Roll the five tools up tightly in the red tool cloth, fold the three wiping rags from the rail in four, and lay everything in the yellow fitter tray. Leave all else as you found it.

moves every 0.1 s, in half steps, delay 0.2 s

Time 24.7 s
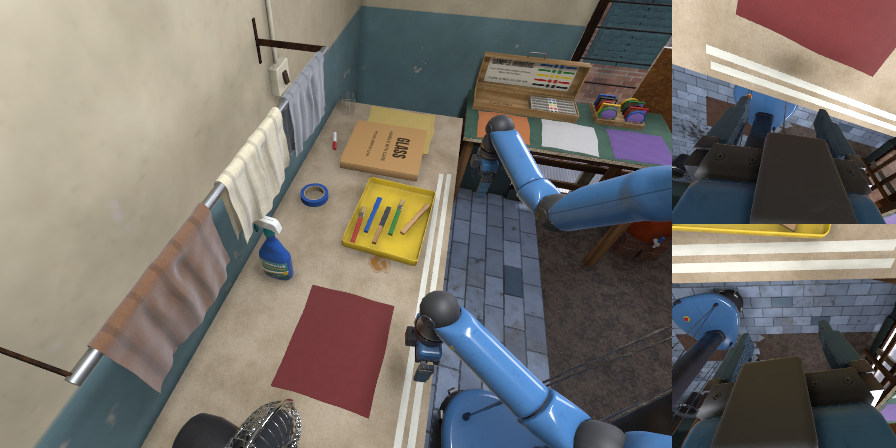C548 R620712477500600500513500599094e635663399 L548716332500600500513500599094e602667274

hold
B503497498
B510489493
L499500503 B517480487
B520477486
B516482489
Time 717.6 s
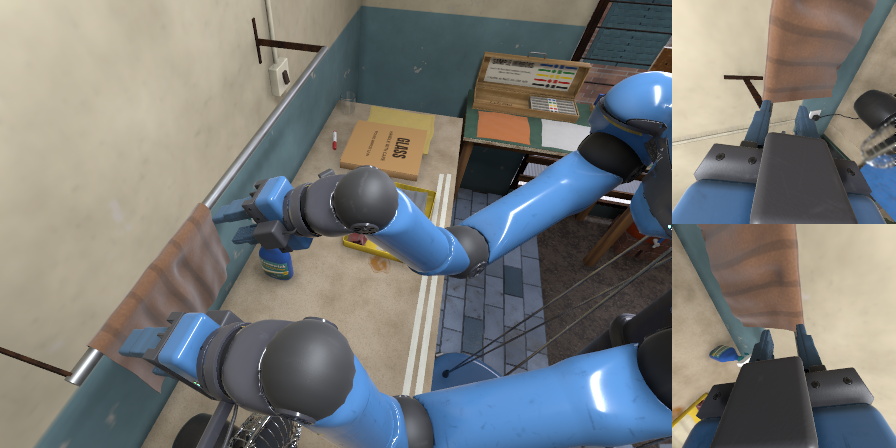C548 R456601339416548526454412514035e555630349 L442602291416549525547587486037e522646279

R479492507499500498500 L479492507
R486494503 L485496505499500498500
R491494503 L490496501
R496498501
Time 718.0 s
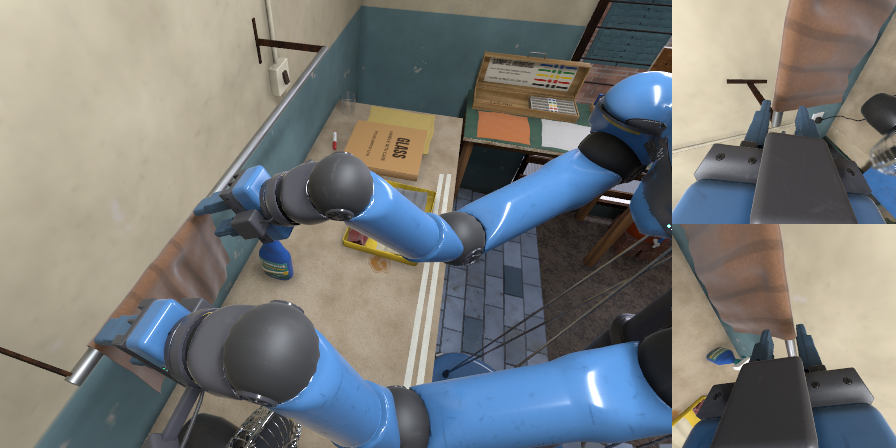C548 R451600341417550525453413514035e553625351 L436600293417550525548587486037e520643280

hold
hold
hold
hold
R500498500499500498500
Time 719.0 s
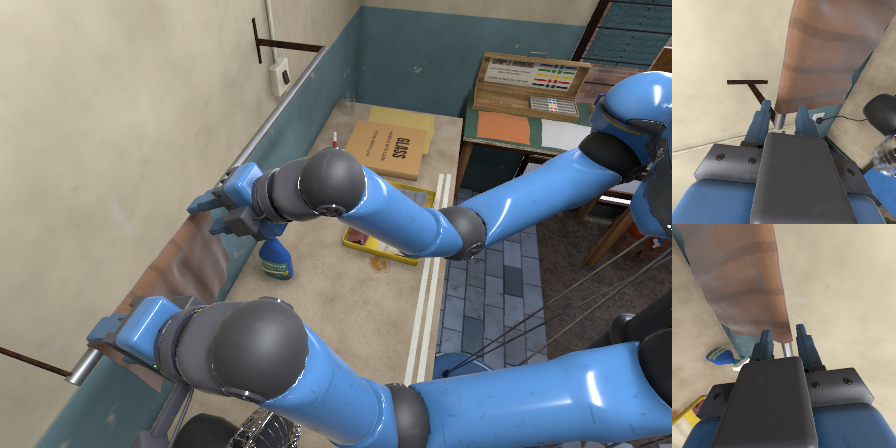C548 R450600341417550525452414514035e552623351 L435600293417550525548587486037e520642280

R482502510 L480504509
R482504510 L482504508
R487504506 L486502507
R492502503 L491500503
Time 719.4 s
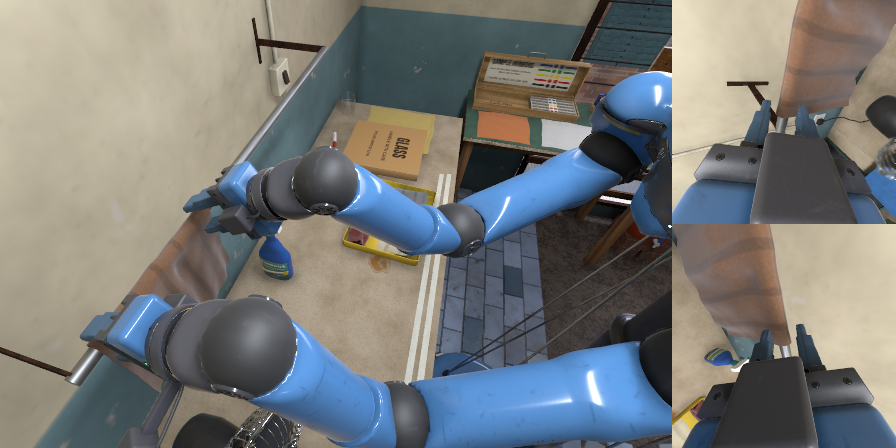C548 R446600342417550525452414515035e551622353 L432601294417550525548586486037e520641282

R494500502 L494498502
R492500503 L494498502
R491500503 L492502503
R491500503501500502500 L492504503
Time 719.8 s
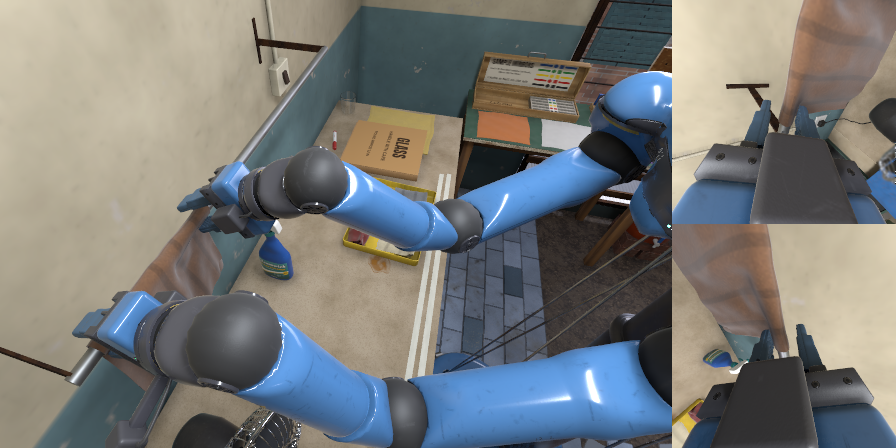C548 R445601343417551525452414515035e551621354 L430601295417550525548587486038e519640282

R489502504 L491504503
R489502506 L491504503
R489500506 L492502503
R491500505 L495502504
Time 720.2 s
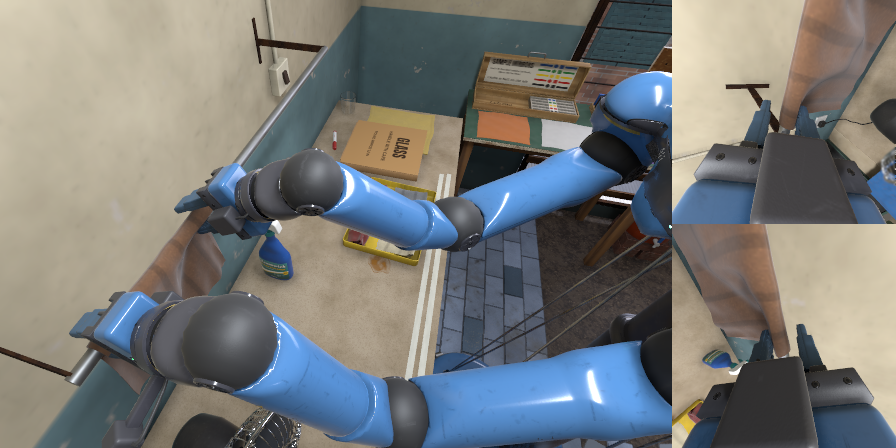C548 R443602343417551525452414514035e551620354 L428602295417550525548586486038e519640282

R493500505 L495500504
R493500505 L495502504
R491500505 L492502503500500500497
R491500505 L492502503
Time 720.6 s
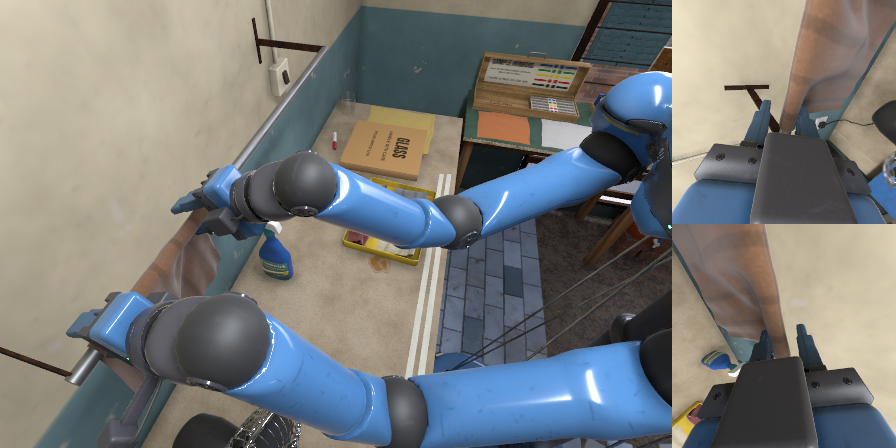C548 R441603344417550525452414514035e550619355 L427603296417550525548586486038e519640283

hold
L497500503
R496496501
hold
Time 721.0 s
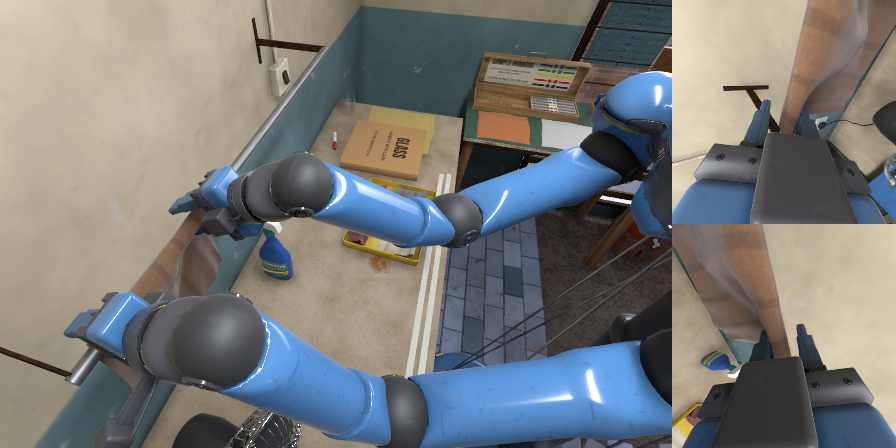C548 R440604344417550525452414515036e550619355 L426603296417551525549586486038e519640283

hold
hold
hold
hold
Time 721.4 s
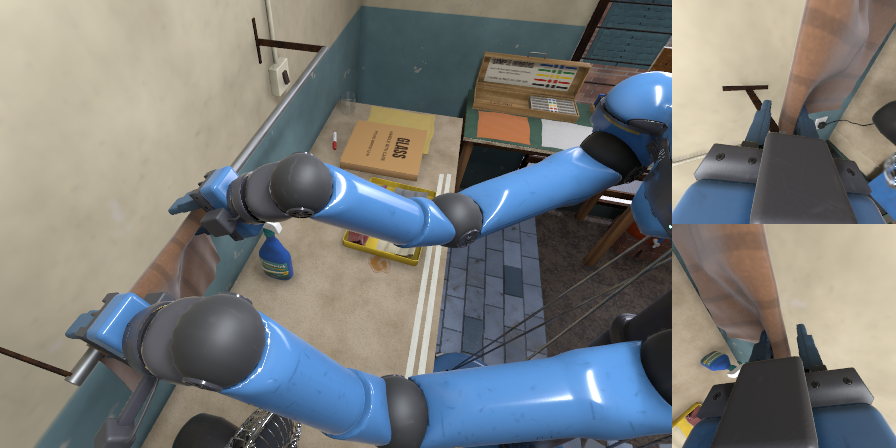C548 R440604344417550525452414514036e550619355 L426603296417551525549586486036e519640283

hold
hold
hold
hold
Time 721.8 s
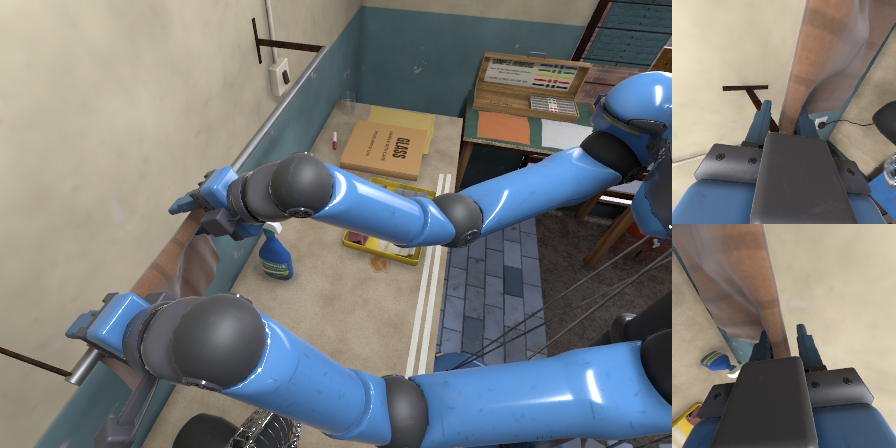C548 R440604344417550525452414514036e550619355 L426603296417551525549586486036e519640283

hold
hold
hold
hold
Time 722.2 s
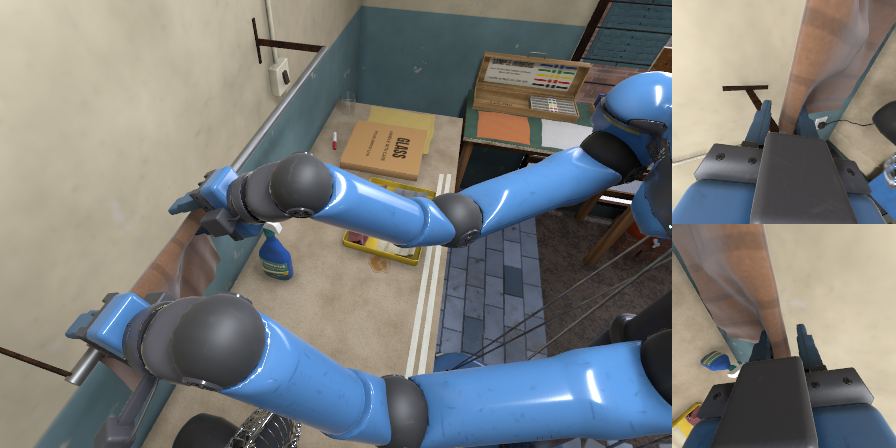C548 R440604344417550525452414514036e550619355 L426603296417551525549586486036e519640283

R501494502 L501496502
R503490501 L503494503
R506488500 L503494503
R510486499 L506492504
R511490500 L508494504
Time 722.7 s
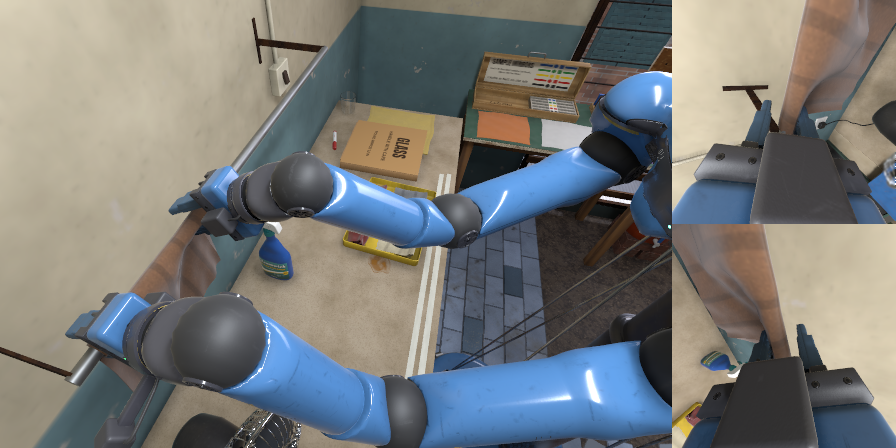C548 R440604344417551525452414514036e550619355 L426603296417551525549586486036e519640283

R509494501501500502497 L509500501501500502497
R503500501 L505502502
R499504503500500500495 L499506503500500500495
R495504504 L496508501
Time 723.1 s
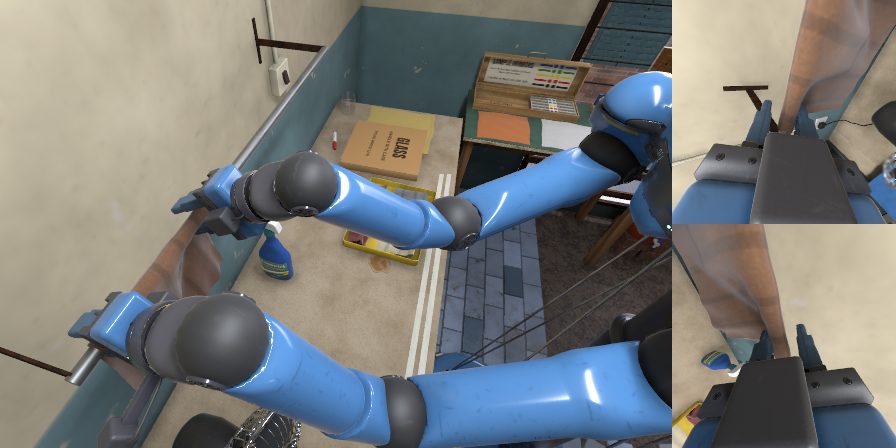C548 R442603344417550525452414514035e550620355 L427603296417550525548587486035e520641283

R492504503 L494506502
L496506501
hold
hold
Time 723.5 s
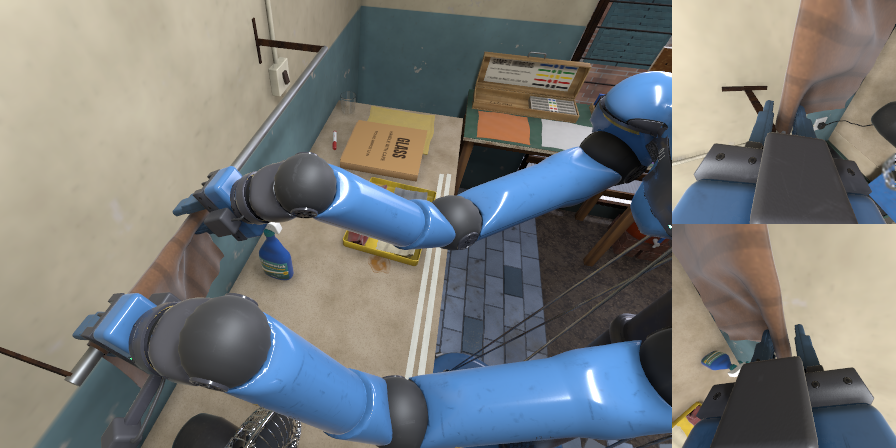C548 R441604344417550525452414515031e550620355 L427605296417550525548587486030e520642283

R502500499501500502492 L502498499500500500493
hold
L500500500
hold
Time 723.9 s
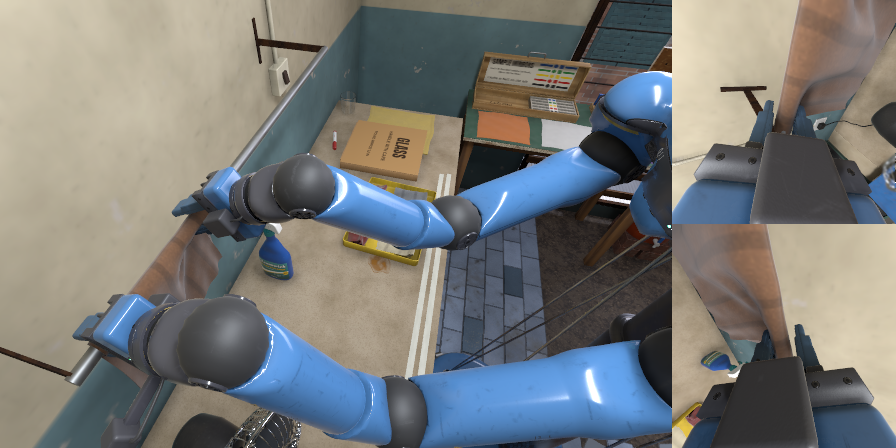C548 R441604344417550525452413514030e550621355 L426605296417550525548587486030e520642283

hold
hold
R501494502500500500492 L501498502498500501492
R501496502
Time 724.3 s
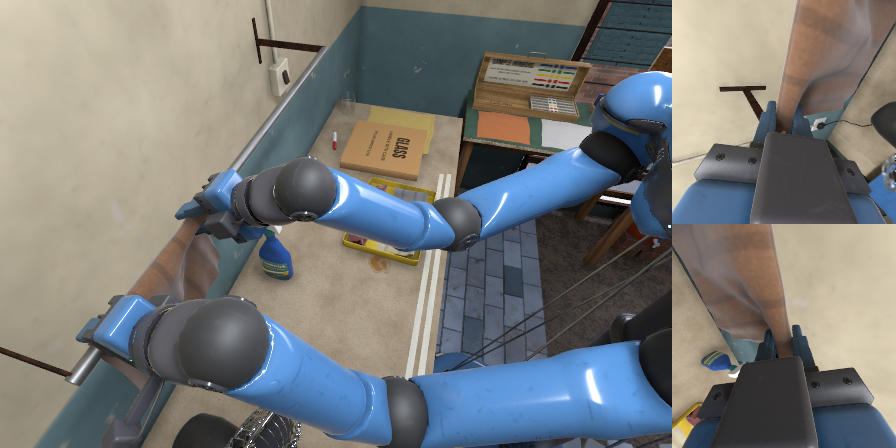C548 R441605344417550525452413514024e550621355 L427605296417550525548586486024e520642283

L501498502501500502500
hold
hold
hold
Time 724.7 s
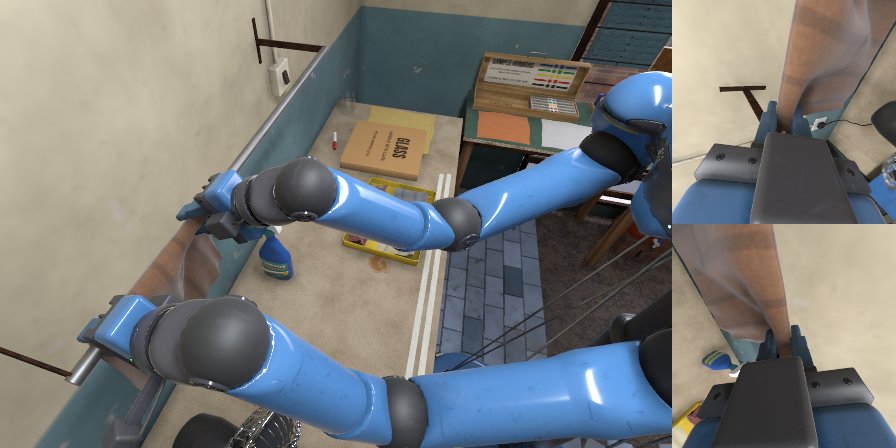C548 R441605344417551525452414515021e550621355 L427605296417550525548587486022e520642283

hold
R503492501 L504496501
R504490501 L506494500
R506490500 L506494500
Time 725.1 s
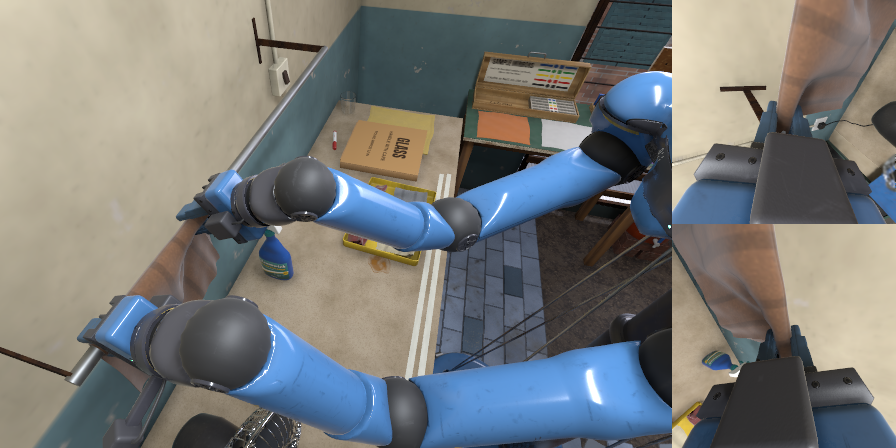C548 R441605344417551525452414515021e550621355 L427605296417550525548587486022e520642283

R508488499 L508492499
R510486499 L512492498
R512486498 L512490498
R512486498 L512490498
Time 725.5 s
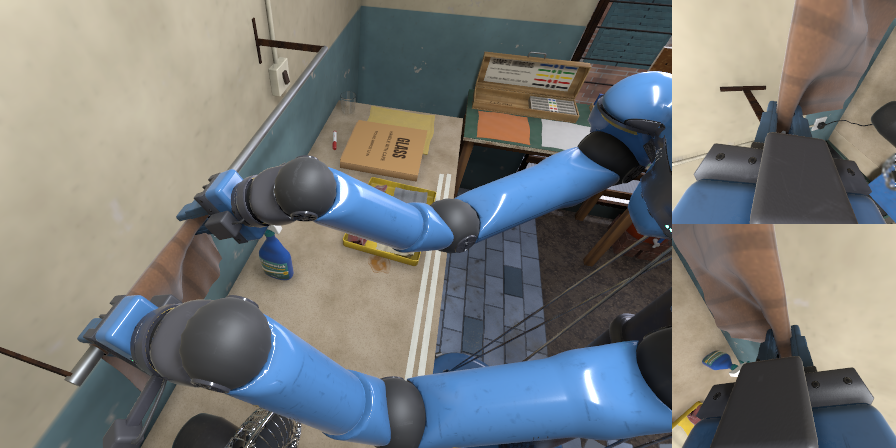C548 R442605344418551525451414515021e551622354 L427605296417550525548587486021e520642283

R512486498501500502490 L514490497500500500490
R515484499 L516488497
R516484499 L516488497
R515484499 L516488497
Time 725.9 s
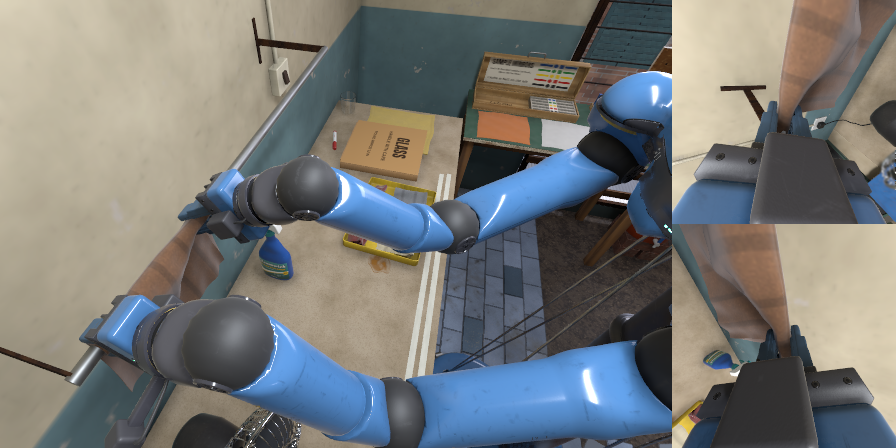C548 R443605344418551525451414515020e551622354 L428605296417551525548586485021e520642283

R516482499 L518486496
R518482498 L520486495
R520480497 L521484495
R522480497
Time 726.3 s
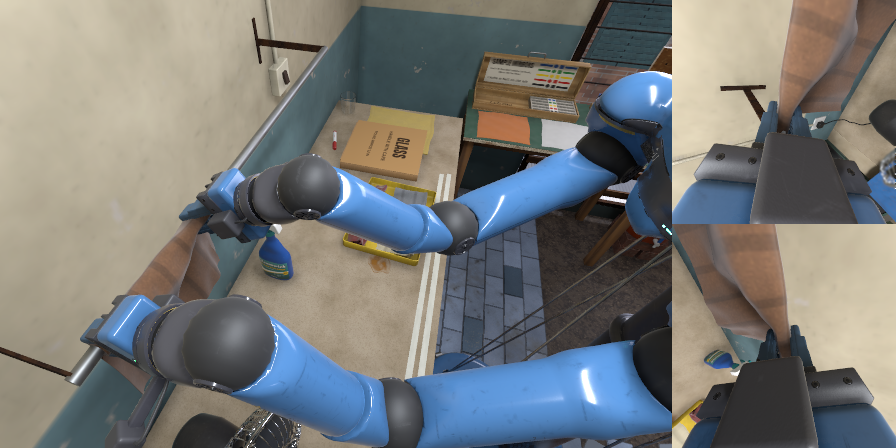C548 R443605344418551525451414515020e551623354 L428604296418551525549586485021e520642282

R522478497 L523482494
R522478497 L525482493
R522478497 L526482495
R522480497
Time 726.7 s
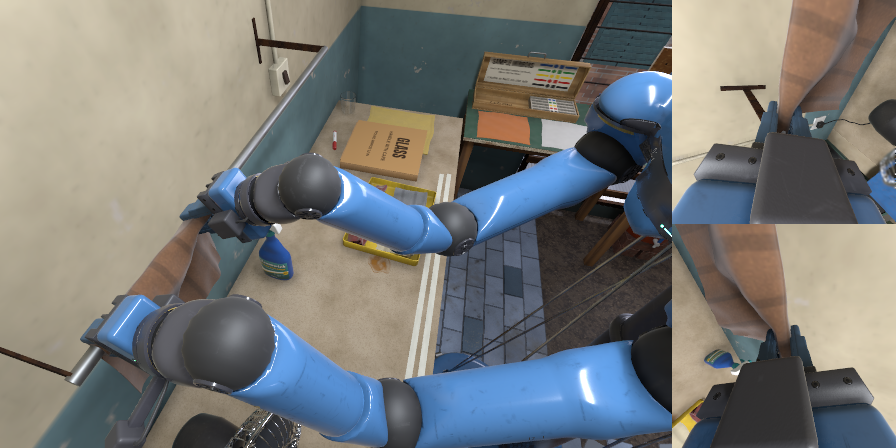C548 R443604343418552525451414515020e551623353 L428604296418551525549586485021e520642282

L521484495
R520480495 L521484495
hold
hold
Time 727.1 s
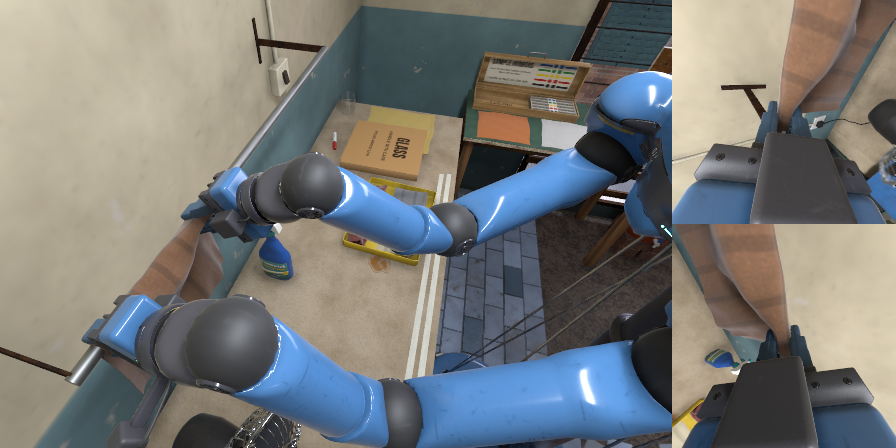C548 R444604343418552525451414515020e551623353 L429604295418551525549586485021e520642282

hold
hold
hold
R522482497501500504506 L524484496501500502506
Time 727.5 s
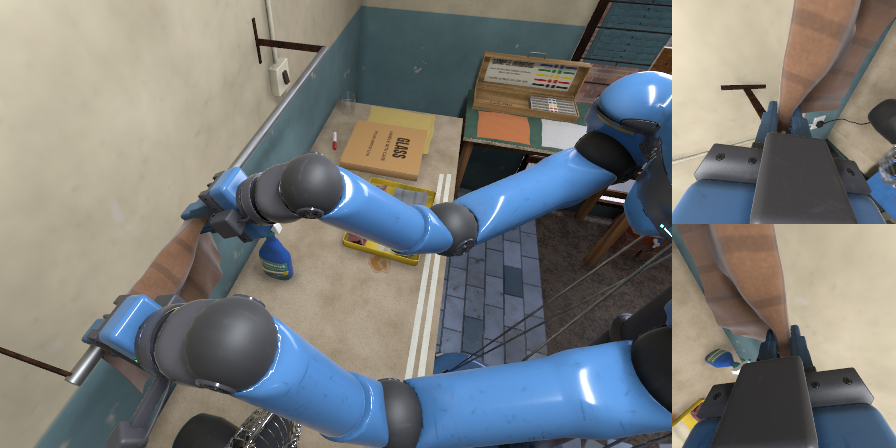C548 R444604343418552525451414515020e551623353 L429604295418551525549586485021e520642282

hold
R521486495
L521488495
L516490497
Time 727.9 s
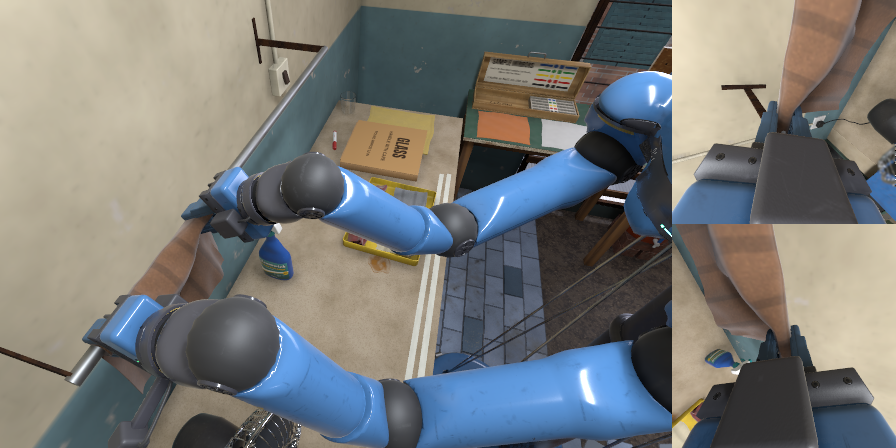C548 R445603343418551525451414515020e551623353 L430603295418551525549586486021e520642282

R506498500501500502506
R498514501501500497506 L496504501500498500496
hold
R494508502 L494504502
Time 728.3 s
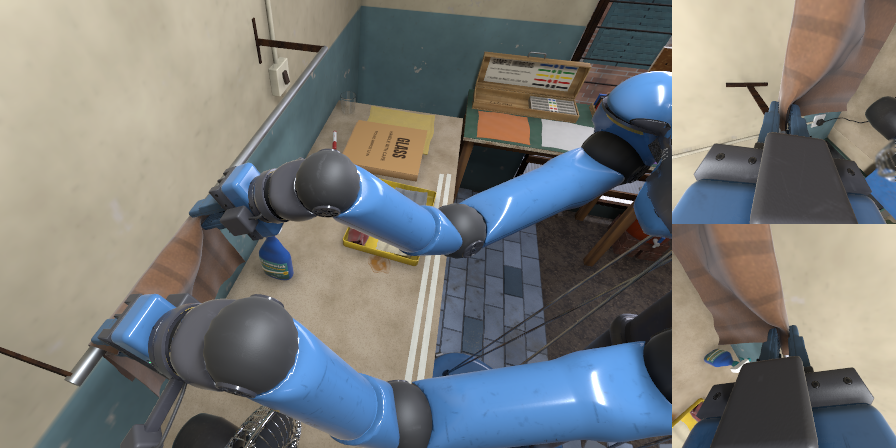C548 R448601342417549525453413515016e552624353 L433602294417550524548587486017e520642282

R500502500500500500497
hold
R497504503500500500497 L498502501500502500497
R497502503
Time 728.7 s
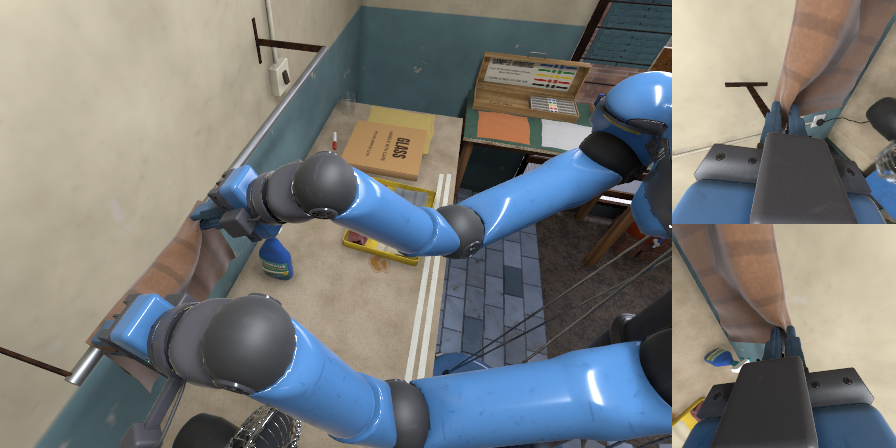C548 R447602342417550525453413514009e552624353 L432602295417550524548587486013e520643282

R495500504500500500497 L496500501499500498497
hold
R496504501 L494498502500500500497
R496504501499500498506
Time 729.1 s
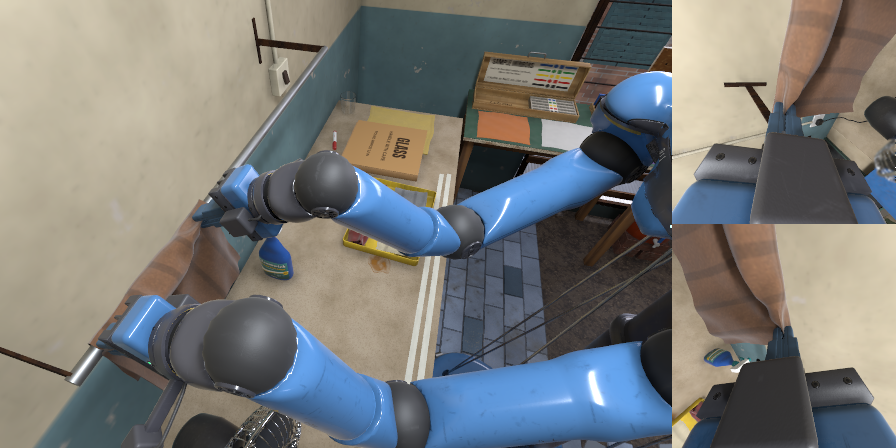C548 R448601342417550525453413514003e552624353 L433602294417550525548586486005e520642282

hold
hold
hold
L494502502501500502506
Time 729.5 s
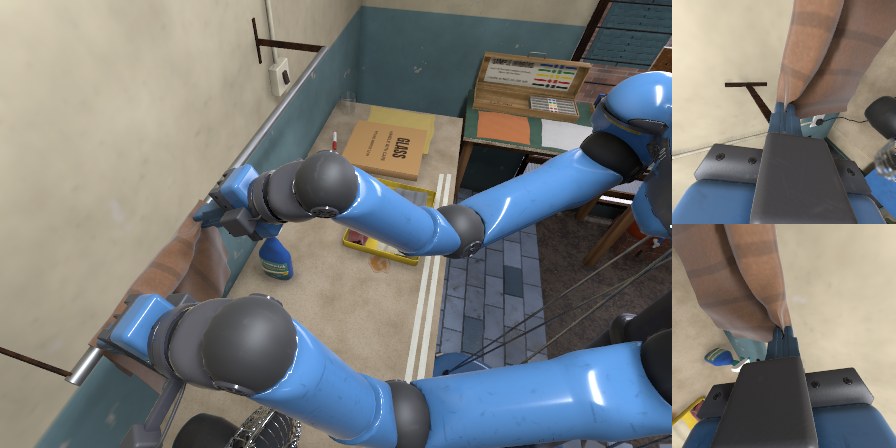C548 R448602342417550525452413514003e552624353 L433602294417550525548586486003e520642282

hold
hold
hold
hold
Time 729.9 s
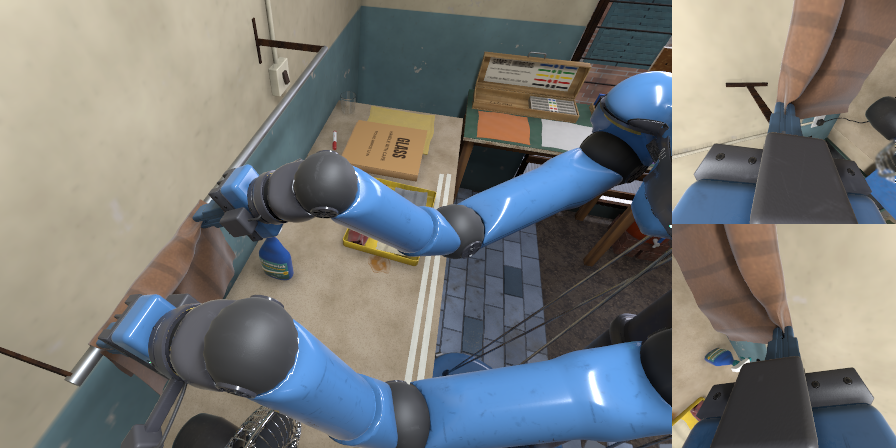C548 R448602342417550525452413514003e552624353 L433601294417550525547587486003e520642282

hold
hold
hold
hold
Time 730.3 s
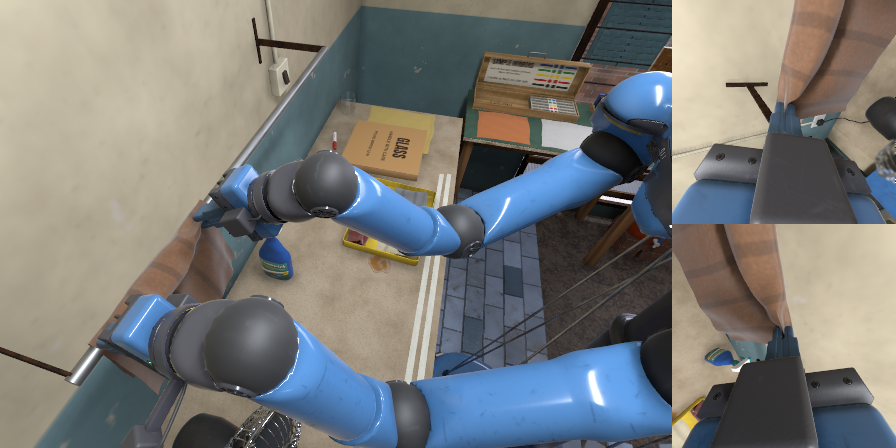C548 R448602342417550525452413514003e552624353 L433602294417550525547587486003e520642282

hold
hold
hold
hold
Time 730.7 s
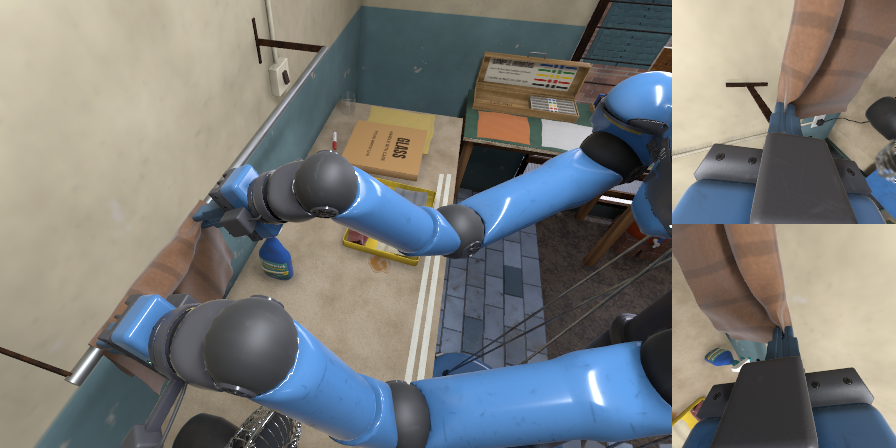C548 R448602342417550525452413514003e552624353 L433602294417550525547587486003e520642282

hold
L494504502
hold
hold
hold
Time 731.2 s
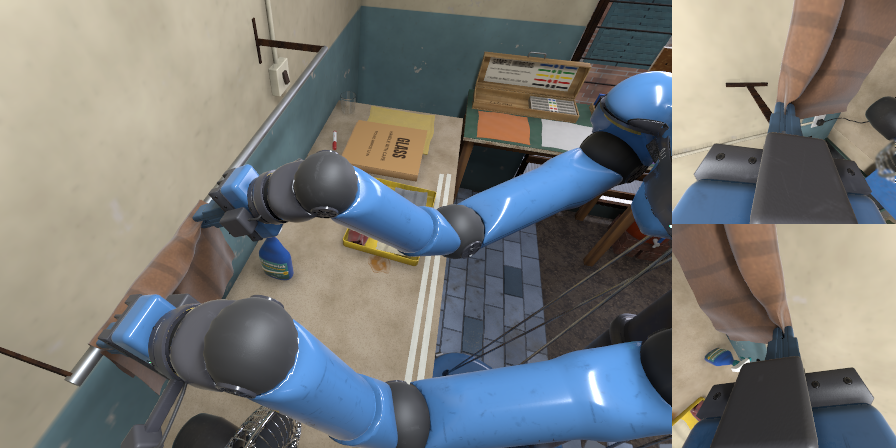C548 R448602342417550525452413514003e552624353 L433602294417549525547587486003e520643282

hold
R496500501501500502490 L494500502499500498490
R498498501 L496498501500500500500
R502494499 L500494500
R504488501501500502500 L504490499501498502500
R508482499501500504500 L508484497501498504500
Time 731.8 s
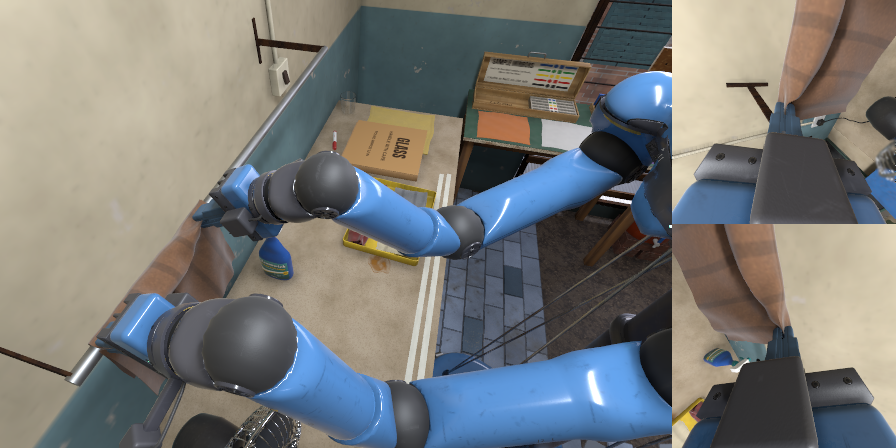C548 R448601342417549525453413514003e552624353 L433601294417549525547587486003e520642281

R512480498502498506500 L512482498501500504500
R514480497502498506500 L516480497501500504500
R514480497500500506500 L513480495501500504500
R512482498500502506500 L513480495502500506500
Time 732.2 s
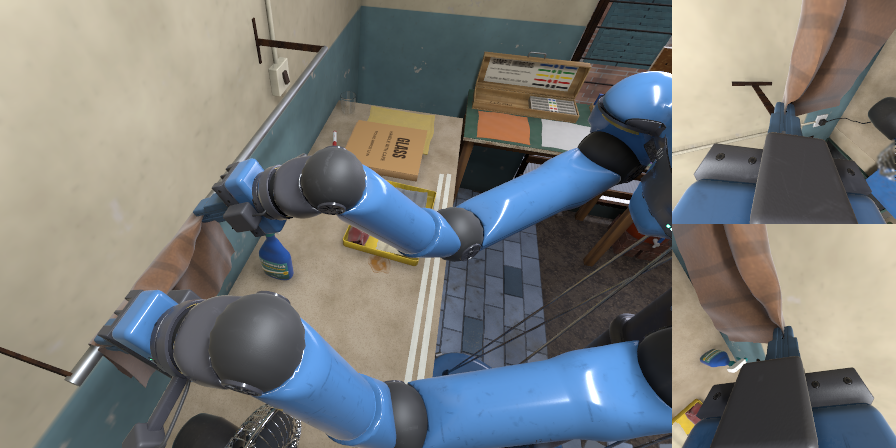C548 R450597342415546525456411513003e552625352 L435597294415547525545588487003e520642281

R511482496502500506500 L513480495502500506500
R513480495503500508500 L514480497503500508500
R516476497503500508500 L516476497501500510500
R518474496503500509500 L518476496501500510500
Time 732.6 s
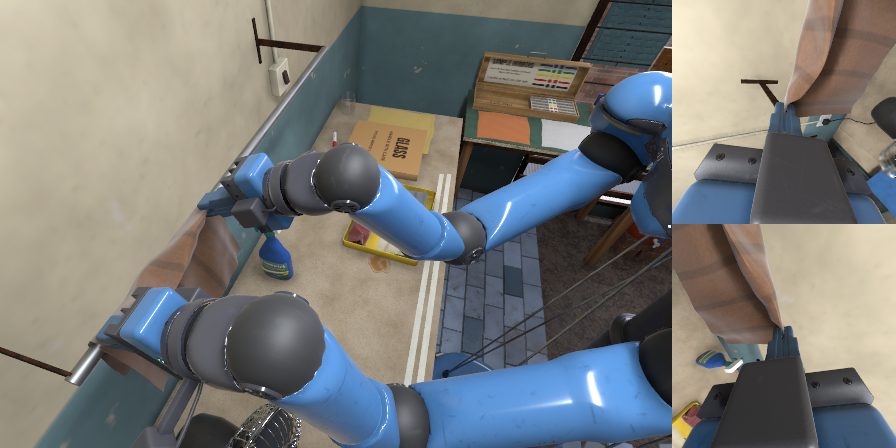C548 R452593341413542525460409512003e553627350 L438593293413543525541590488003e520642280

R520474495503500509500 L520474495503500509500
R520476495503500509500 L519474493503500509500
R519476493503500509500 L519476493503500509500
R519476493504502511500 L520476495503500509500
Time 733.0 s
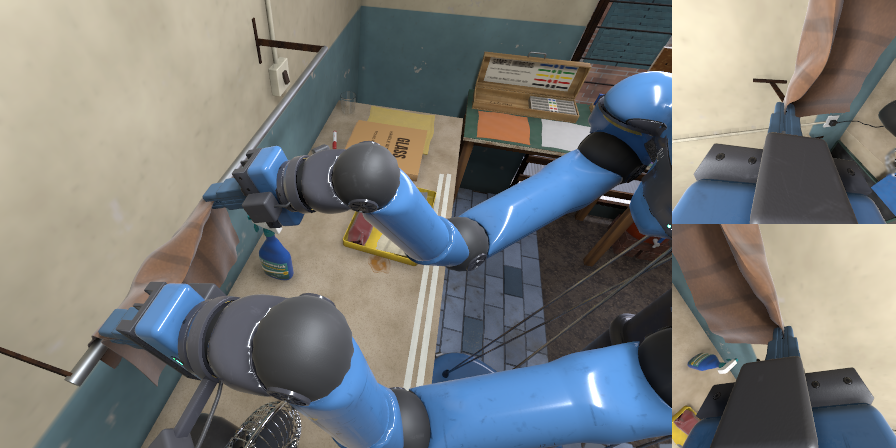C548 R456588340410535526466406510003e555628348 L442588292410536526534593490003e520642279

R520474495502502512500 L520474495504500511500
R521472495502500512500 L520472495504500511500
R523470494505500513500 L521470495502500512500
R523472494505500513500 L523470494503500514500
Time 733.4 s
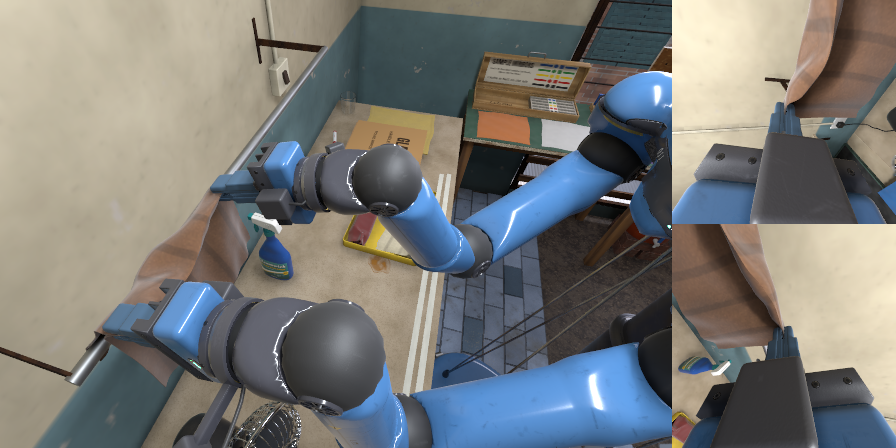C548 R460583339408528527473404508003e556630347 L445583291408529527528596492003e521643277

R523472494504500511500 L523470494505500513500
R523472494504500511500 L523472494504502511500
R523474494502500512500 L523474492504502511500
R523478492502500512500 L523478494504500511500
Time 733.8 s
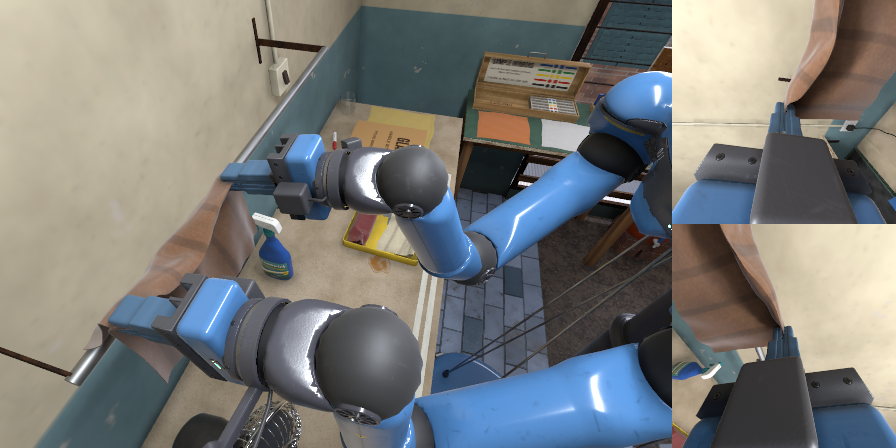C548 R466576337406517528483402505003e558633344 L451576289406518528518598495003e521644275

R523482492503500509500 L523482494501500510500
R521486495503500508500 L521486495501500508500
R522492497502500506500 L521492495502500506500
R523498494502500506500 L523498494501500504500
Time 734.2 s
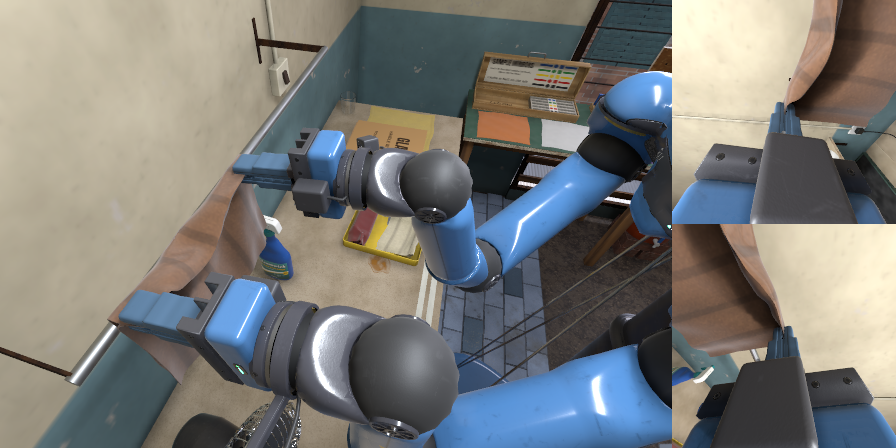C548 R470572336404510528490401503003e560635341 L456572288405511528510599497003e522645273

R523506492 L523504494501500504500
R525512493501502502500 L525512491
R527514493501502502500 L526516491501500502500
R526520491501500502500 L527518493501500502500
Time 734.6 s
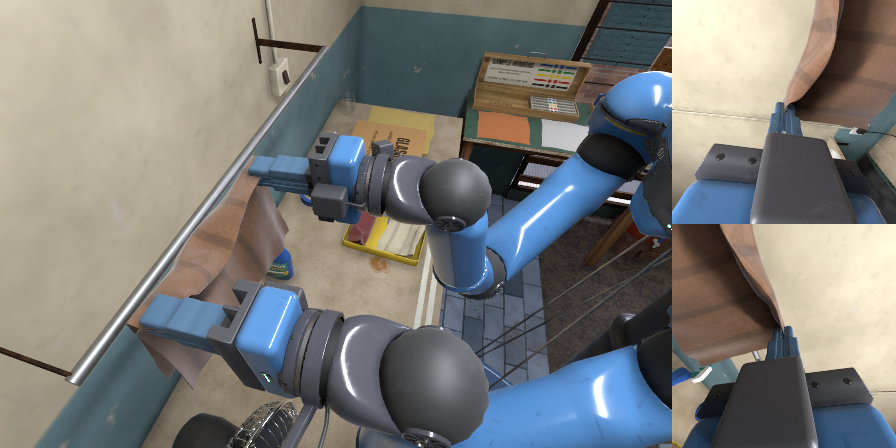C548 R476573335404507528493400502003e563639340 L461573286404508528508600498003e524648271

R525520493501500504500 L525520493501500502500
R522518497 L521520495501500502500
R518516496 L518516496501500502500
R511514496 L514512497
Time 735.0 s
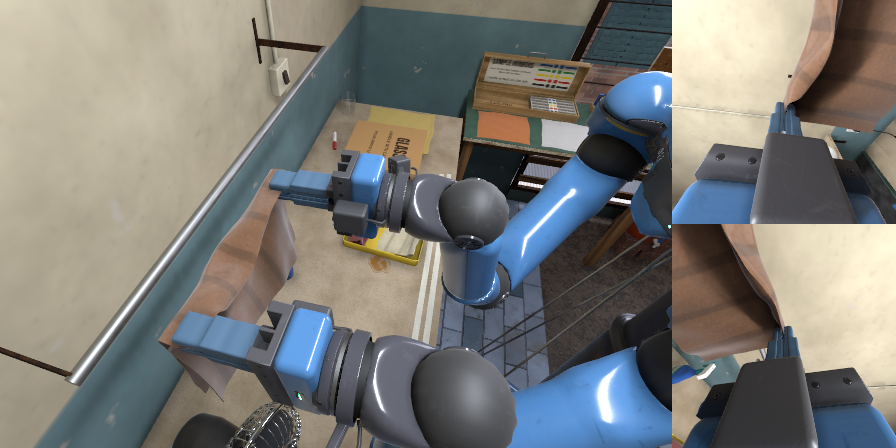C548 R481577333404505528495400501003e567645338 L466578284404506528506600498003e527654269

R508508497 L508510499
R504504499 L504504499
R503502501
hold
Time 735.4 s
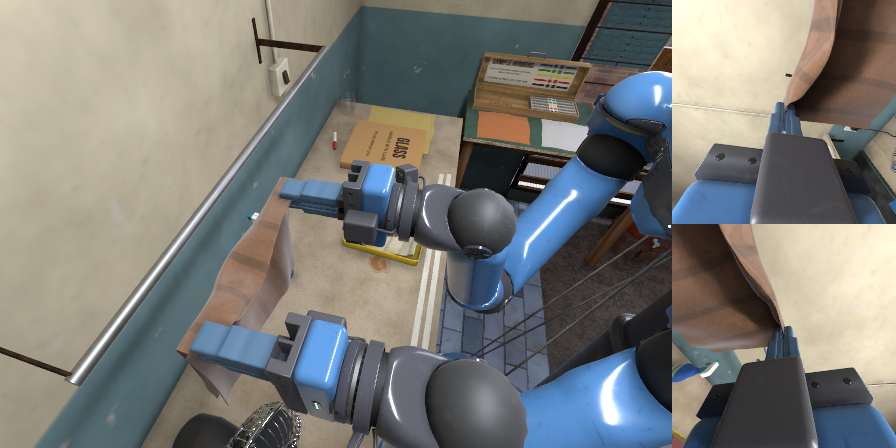C548 R483580332404505528495400501003e568648338 L468580284404506528506600498003e528656268

hold
hold
hold
hold
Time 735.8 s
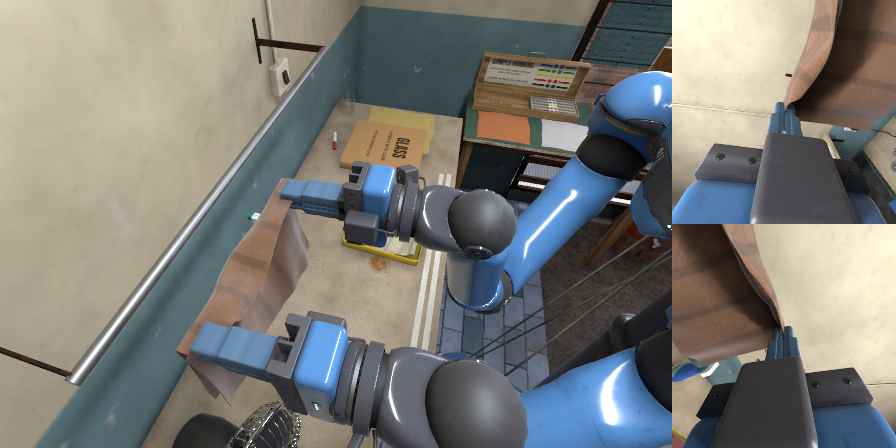C548 R483580332404505528495400501003e568648338 L468580284404506528506600498003e528656268

hold
hold
hold
hold
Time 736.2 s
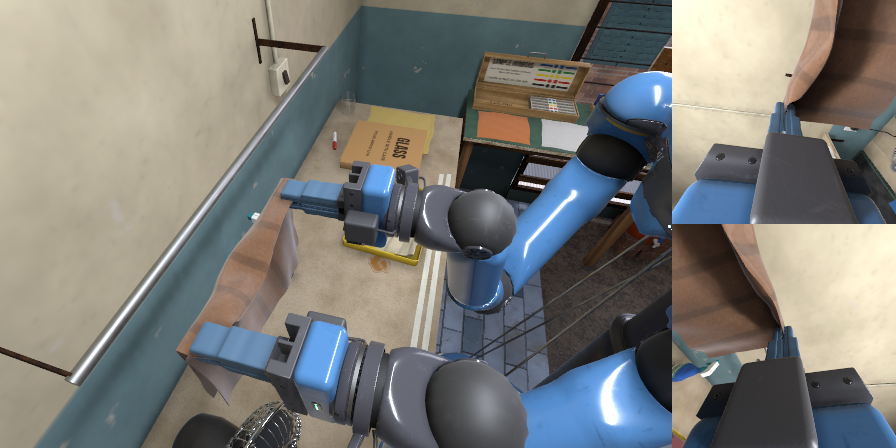C548 R483580332404505528495400501003e568648338 L468580284404506528506600498003e528656268

hold
hold
hold
hold
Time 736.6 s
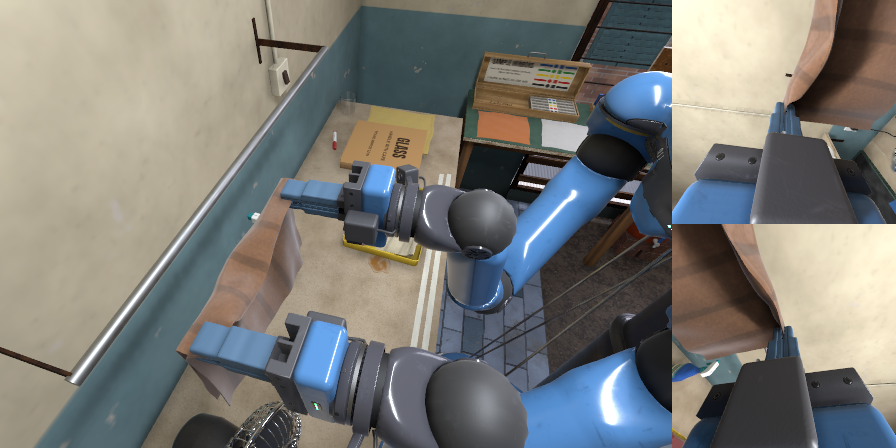C548 R483580332404505528495400501003e568648338 L468580284404506528506600498003e528656268

hold
hold
hold
hold
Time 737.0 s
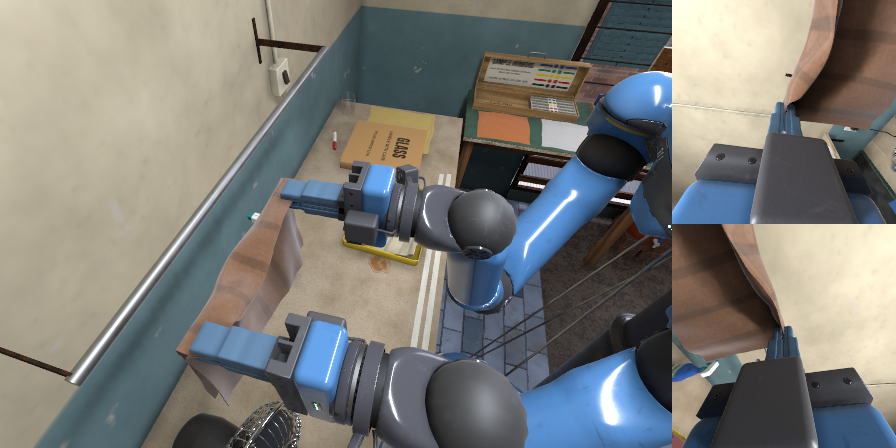C548 R483580332404505528495400501003e568648338 L468580284404506528506600498003e528656268

hold
hold
hold
hold
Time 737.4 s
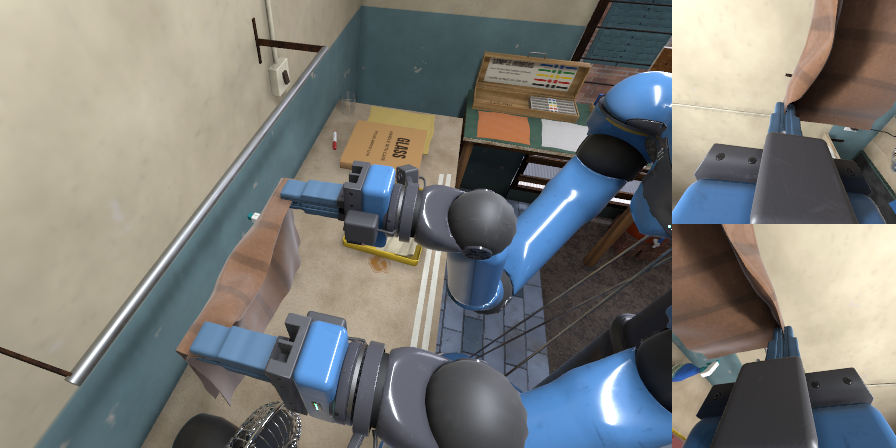C548 R483580332404505528495400501003e568648338 L468580284404506528506600498003e528656268

hold
hold
hold
R503502508 L503502508
R506506517 L506506517
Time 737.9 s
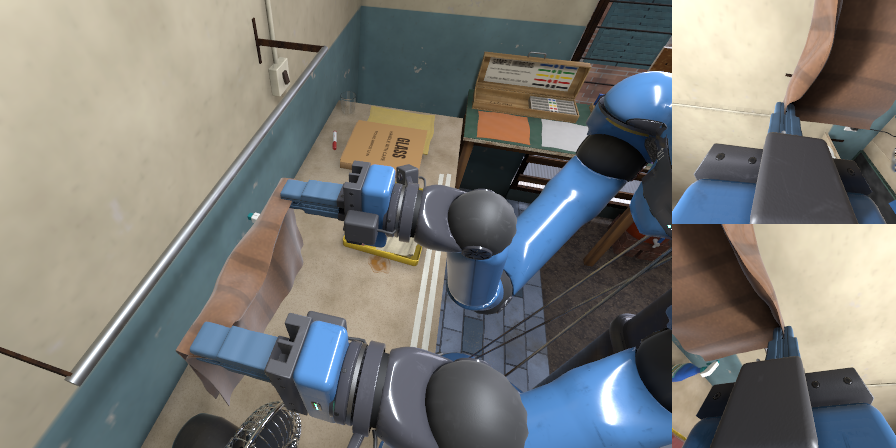C548 R483580332404505528495400501003e568648338 L468580284404506528506600498003e528656268

R509512531499498498500 L511512530499500498500
R511518543498498494500 L514518542498498494500
R515524554497498492500 L518524553497498492500
R518528564497498492500 L521528560497498492500
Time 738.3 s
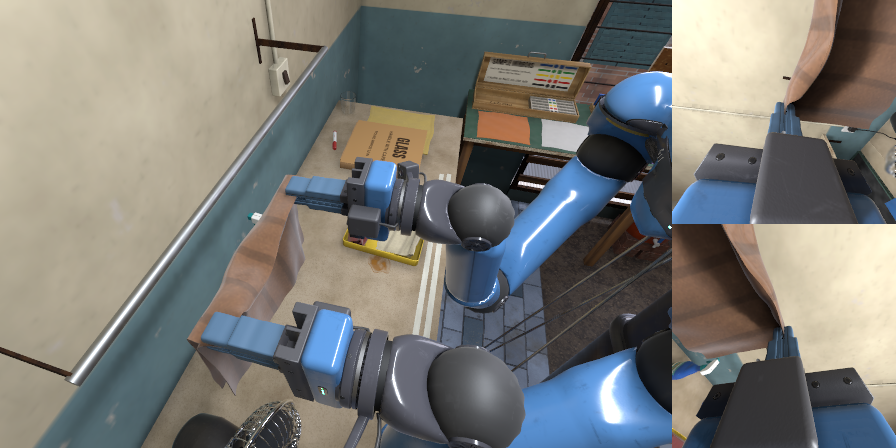C548 R485583338404507527493400502003e568651341 L470582290404508527508600498003e528658274

R518532570497498492500 L523534566497498492500
R519536572497498491500 L524536570497498492500
R519540572497498491500 L525540572499498490500
R519542572499498490500 L524542570498496488500
